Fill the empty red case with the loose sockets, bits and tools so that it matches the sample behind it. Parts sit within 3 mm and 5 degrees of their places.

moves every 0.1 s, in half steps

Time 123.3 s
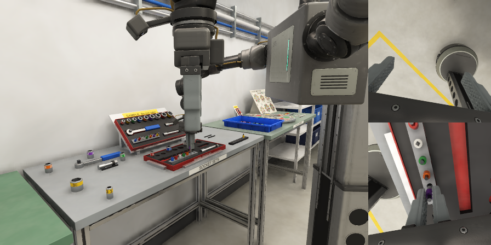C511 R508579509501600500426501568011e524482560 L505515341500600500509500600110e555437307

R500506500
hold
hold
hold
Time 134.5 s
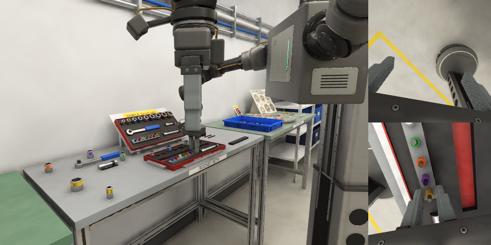C511 R513584514500600500427500568021e528487565 L506515341500600500509500600110e554437307

R501464504
R508440517e507454523
R512424537e518440538
R524428565e540442561
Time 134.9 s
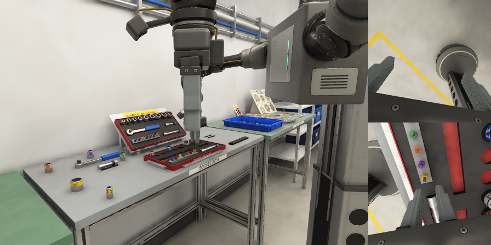C511 R514572519500600500427500568021e530479569 L505516341500600500509500600110e554437307

R531440588
R535452598
R534454599e579458574
R534454596e582450569
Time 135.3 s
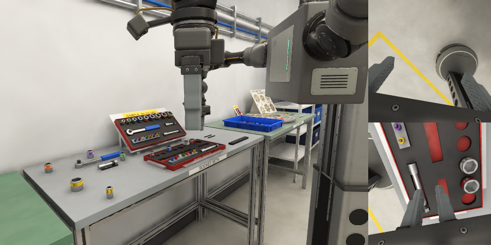C511 R521561539499600500427500568021e544469586 L506515341500600500509500600110e554437307

R535454595e589456565
R535454592
R533456589
R525468569
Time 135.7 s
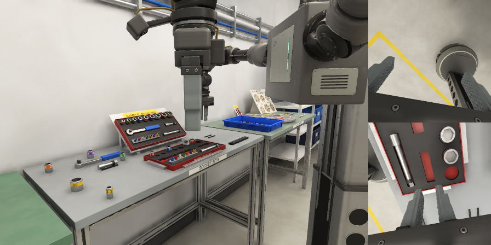C511 R528552557500600499427500568021e564463599 L506515341500600500509500600110e555437307

R515480546
R506490522
hold
R500500500
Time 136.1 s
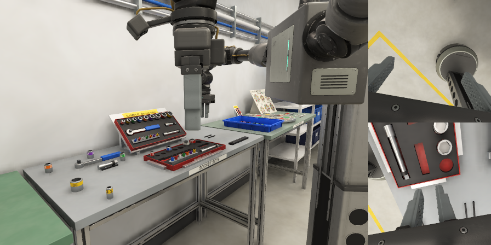C511 R530550561500600500427500568021e570462602 L505515341500600500509500600110e555437307

hold
hold
hold
R500500500
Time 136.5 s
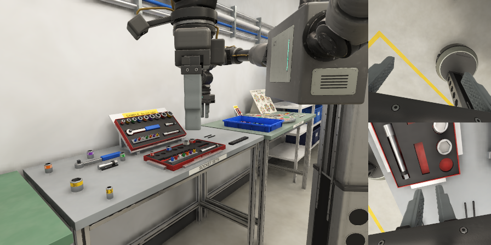C511 R530550561500600500427500568021e570462602 L506515341500600500509500600110e554437307

B502500505
B506500515
B511500526
R495500497 L497502497 B516500535
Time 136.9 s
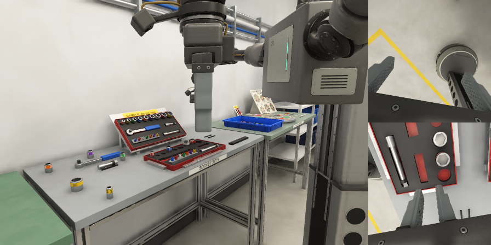C511 R521550557500600500423500564021e561462600 L509515336500600500504500600110e558437305

B520501544
L498502497 B523501553
B526501560
B529502565
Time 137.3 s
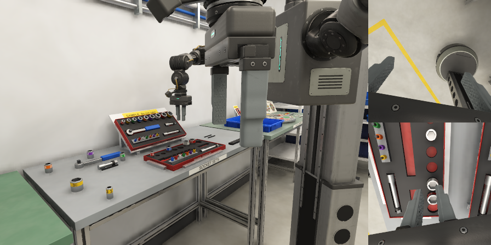C511 R493550539500600500414500551021e528462589 L518515319500600500487500599110e571437297

R501500497 L503500498 B532502572
R498500496 B533502574
B534502576
R499498498500498500500 B535503580
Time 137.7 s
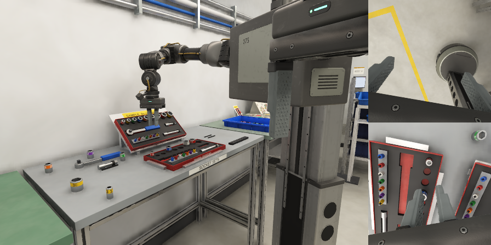C511 R460550507500600500404500529021e484462565 L536515299500600500464500593110e592437290

B535503580
B534503576
B533502572
R502500502 B531502569
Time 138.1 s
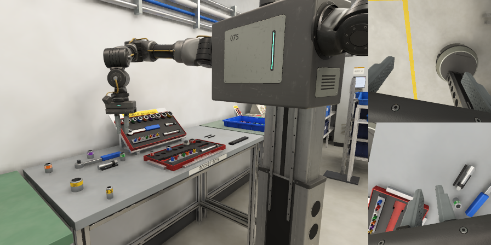C511 R436550467500600500400500505021e445462529 L558515283500600500444500583110e616437288

B529502564
B526502559
B522502550
R502498502 L500500500 B518501540
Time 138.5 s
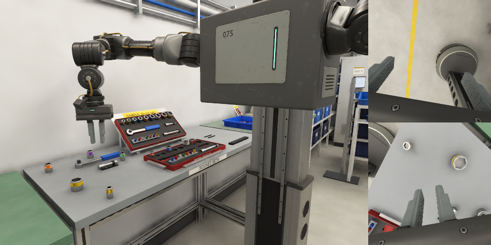C511 R425550436500600500401500488021e422462496 L577516275500600500430500572110e634437290

B515501531
B510501522
B505501513
R501500506500502500500 L497498504 B502501503
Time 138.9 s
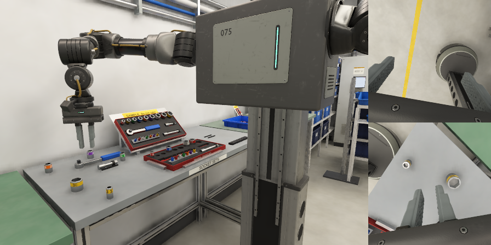C511 R422550425500600500402500483021e414462482 L583516273500600500426500568110e640437292

B500501496
B500501491
B500501486
B500501481
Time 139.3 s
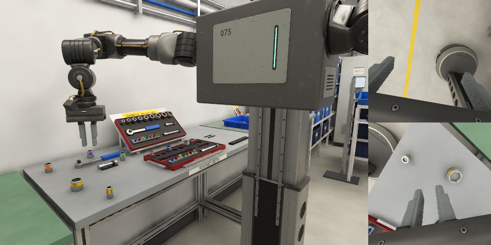C511 R422550431500600500401500487021e416462486 L578515273500600500429500570110e636437290

B500501476
R500500502 B500501471
B500501466
B500501463
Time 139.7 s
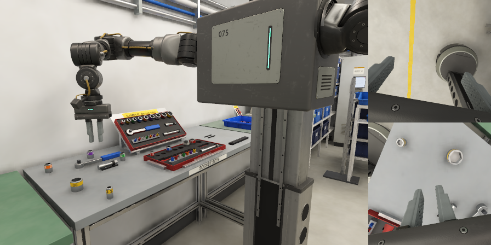C511 R423550444500600500400500496021e421462499 L563515272500600500435500576110e624437284

L498500500 B500501458
L498500500 B500501453
R500500502 B500501448
B500501446
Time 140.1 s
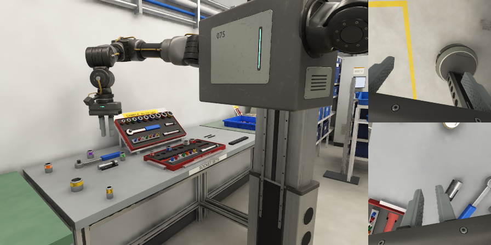C511 R427550465500600500401500511021e433462519 L540516275500600500447500585110e603437277

B500501441
B501501438
B501501435
L498500500 B500501432
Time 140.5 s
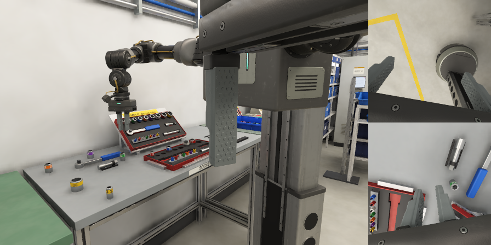C511 R437550492500600500405500530021e452462542 L510515283500600500465500594110e574437273

B500501428
B501501427
B501501425
B501501421
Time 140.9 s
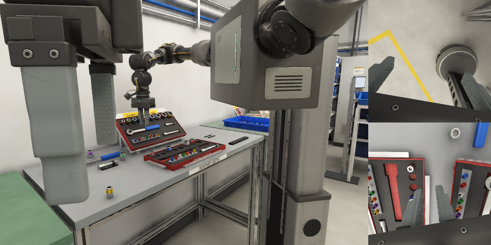C511 R455550520500600500414500551021e481462565 L479515300500600500487500599110e538437276

B501501420
B501501419
R503500500 B501501418
B501501416
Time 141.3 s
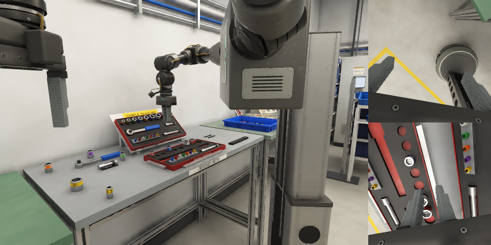C511 R482550545500600500430500571021e518463582 L449515326500600500513500599110e501437287

B501501415
B501501416
L500500500 B501501415
L500500500 B501501414
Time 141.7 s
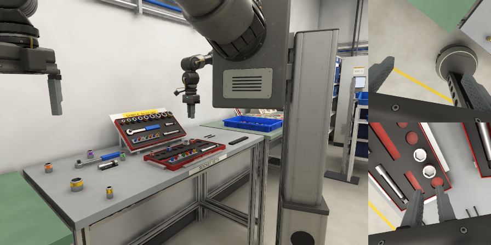C511 R515550562500600500451500587021e560463589 L426516360500600500538500592110e467437309

B501501416
B502501417
B502502416
B501502417
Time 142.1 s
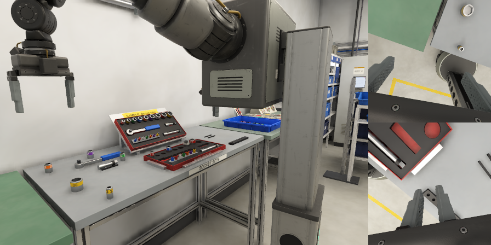C511 R551550571500600500474500597021e602463585 L413515398500600500561500580110e439437339

B501502420
B502502423
B502502425
B501502425
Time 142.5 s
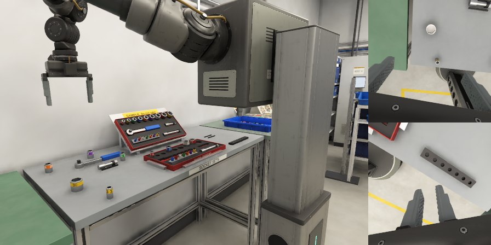C511 R586550570500600500498500600021e638463572 L411515435500600500578500563110e422437372

B501502429
B501502433
B501502436
B501502438
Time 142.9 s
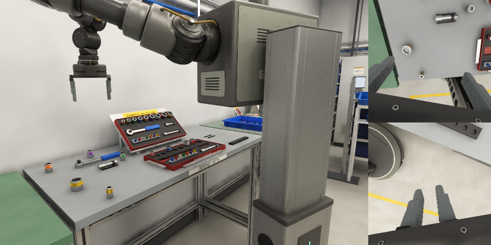C511 R614550564500600500518500598021e667463554 L415515467500600500589500546110e413437404

L500500498 B501502443
R498498500 B501502446
L500500498 B501502450
B500502454
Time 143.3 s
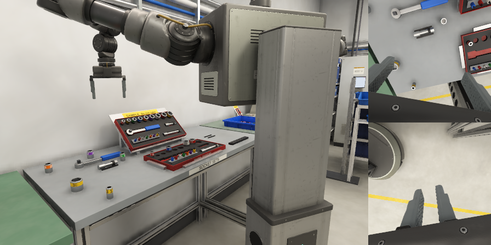C511 R635550554500600500534500594021e686462536 L423515491500600500595500531110e411437429

R500500500 L499500498 B500502459
B500502464
B500502468
L497500499 B500502472
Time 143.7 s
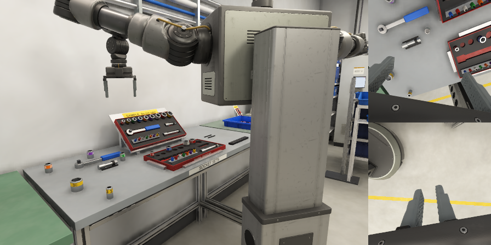C511 R649550546500600500544500590021e698462521 L431515505500600500598500520110e412437447

R498500501 B501502477
B500502482
R496500502 L499500498 B500502486
B500502493
